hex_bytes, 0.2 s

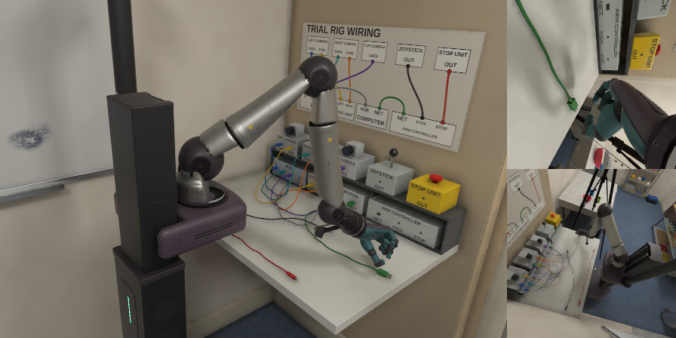R 401 636 942, 53 72 -44, 64 0 77, 15, tips 17 26 107, 17 69 108, 6 44 74, -10 40 66, -22 39 60. Base. Camera 683, 1 36 93, 100 -4 0

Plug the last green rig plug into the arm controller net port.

8C680A87F825802826D67800800800800800800800800800800800800800800800800800800
